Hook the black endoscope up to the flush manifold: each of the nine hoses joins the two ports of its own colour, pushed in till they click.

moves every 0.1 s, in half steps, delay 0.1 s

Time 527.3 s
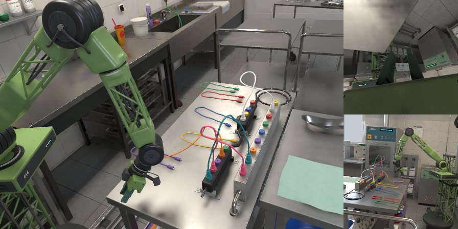C532 R432700423444581487523500403029e432539439

hold
hold
B501503500
B505510500
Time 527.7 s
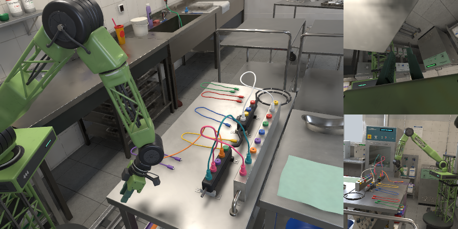C532 R432700423443581487523500403029e432539439

B511521500
B516532500
B521542500
B524549501
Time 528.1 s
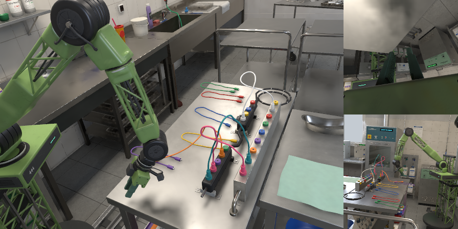C532 R436700430443581487523500403029e437539447

B527554501
B529557500
R502500500 B529558500
B528556500
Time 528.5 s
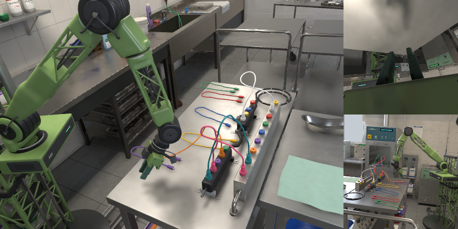C532 R449700453443581487523500403029e450539469

B526551500
B523545500
B519538500
B514529500
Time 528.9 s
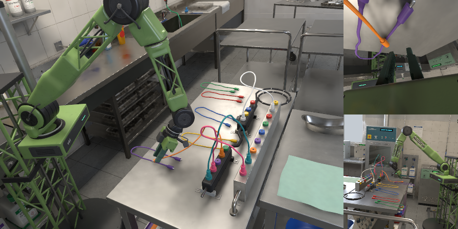C532 R462700475443581486523500403029e462539492

B509518500
B504507500
hold
hold
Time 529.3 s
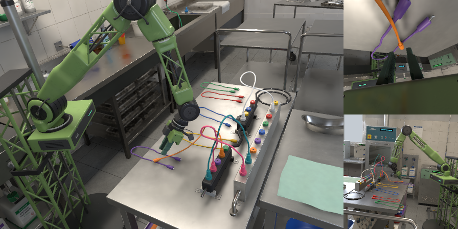C532 R467700484443581486523500403029e467539500

hold
hold
R492512499502500498500
R483524496501500494500
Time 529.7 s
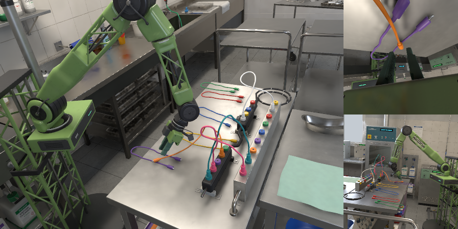C532 R466700483443581486523500403029e467539500

R475536493501500494500
R471542493
R475538495
R484524498500500498500
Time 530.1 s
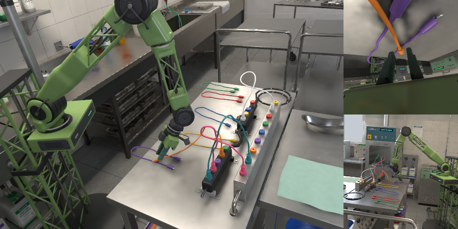C532 R462706482446583487523500403029e469542497

R492510499
hold
R500502500
R500500500500500500472
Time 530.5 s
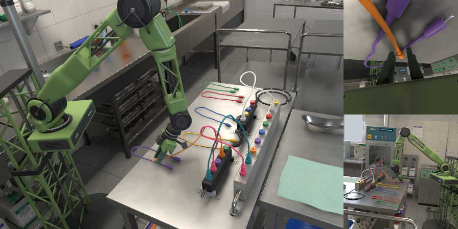C532 R459710482447584487523500403029e470544495

hold
hold
hold
hold
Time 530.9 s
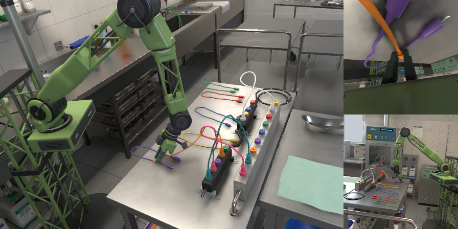C532 R459710482447584487523500403015e470544495

hold
hold
hold
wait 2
R500500498
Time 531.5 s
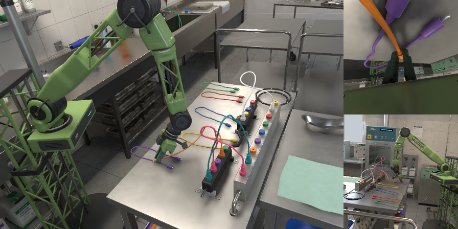C532 R459710482447584487523500403013e470544495

hold
hold
hold
R502492500
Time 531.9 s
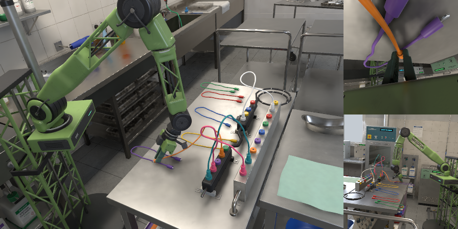C532 R459710481447584487523500403013e470544495

R504482500
R510466501496502496500
R523452504489504493500
R543442508481508488500
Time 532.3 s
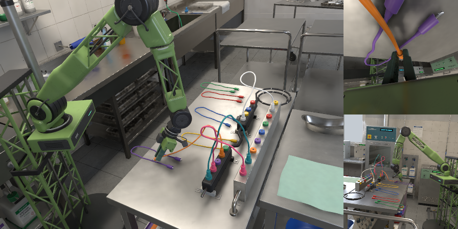C532 R460708481447584487523499403013e468541496

R561440510474512481500
R575442510467516473500
R584444513462520468500
R590446515464522464500
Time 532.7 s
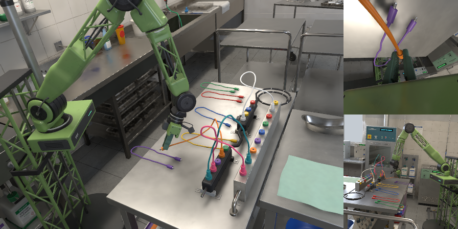C532 R473694483458587475512478403013e461530506

R592446513466524459500
R590446513469524457500
R592444515473524455500
R590444515477526452500
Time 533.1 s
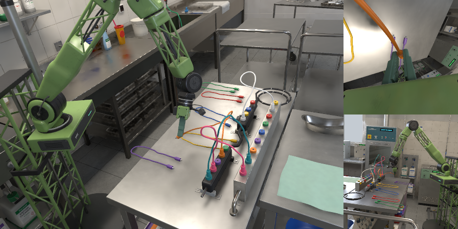C532 R493682486477588458485454412013e455523518

R590444515479528452500
R592448511483528452500
R593450504485528449500
R595456488487528451500
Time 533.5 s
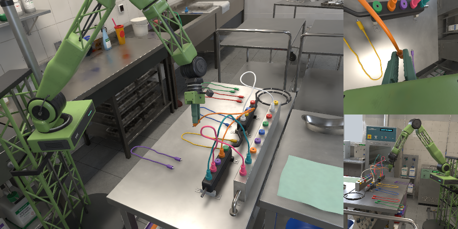C532 R512670489498585447452453426013e452519525

R600462473489528453500
R604472455489530455500
R605478443489532455500
R604484435489530455500
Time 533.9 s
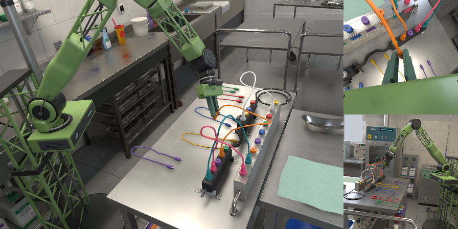C532 R534661484514577438423469444013e454521526

R597490431492528459500
R585506427492524465500
R570528422493522473500
R550548422494516483500
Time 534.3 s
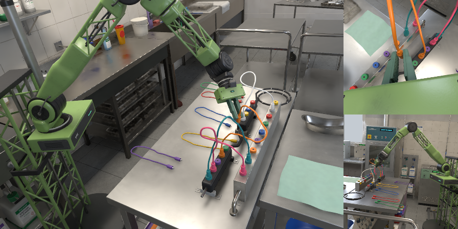C532 R552659472521569431408490462013e463531520

R533556430497512490500
R519554448497508494500
R510546465
R504530481
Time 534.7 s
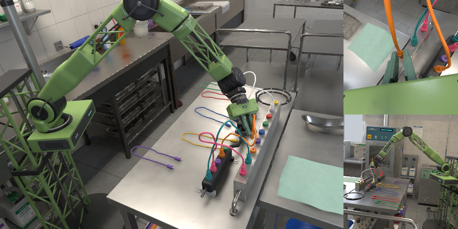C532 R563670455520564426404500474013e473543512

R499518490
R500508496
hold
hold
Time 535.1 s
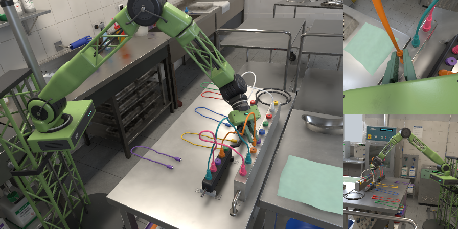C532 R564674453520564426404500474013e475547510

hold
R498506502500502500500
R496512504
R498516504
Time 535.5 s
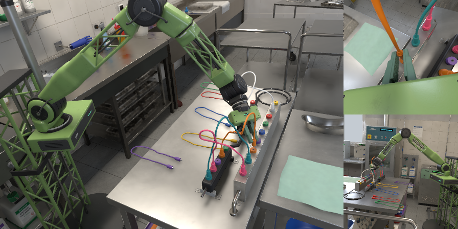C532 R563675453520564426403500474013e476547510

R498516500
R500518500
R500520500
R500522500
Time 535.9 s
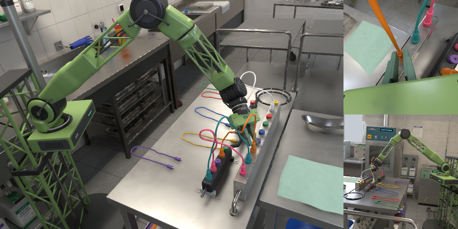C532 R563679453520563425403500474013e477549511

R500530500
R500536498
R500544498
R500542498
